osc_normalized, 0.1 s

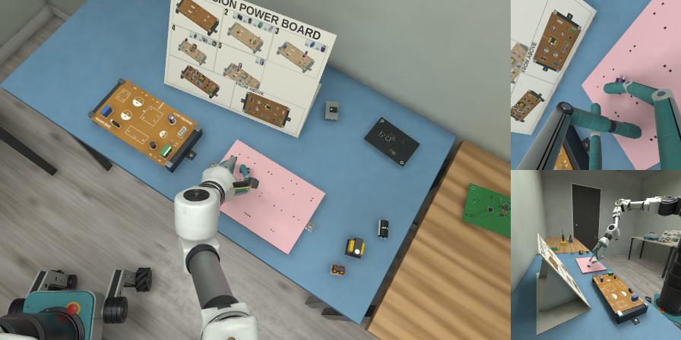R 428 -590 77, 63 -24 -74, -68 29 -67, 49, tips 0 54 154, 17 10 199, -17 10 200. Base. Camera 74 -605 983, 34 -3 -94, -2 -100 3

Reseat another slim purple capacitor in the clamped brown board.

[-0.004, 0.012, -0.009, 0.002, 0.000, -0.256, 0.44, 0.000, 0.000, 0.000, 0.000, 0.000, 0.000, 0.000, 0.000, 0.000, 0.000, 0.000, 0.000]
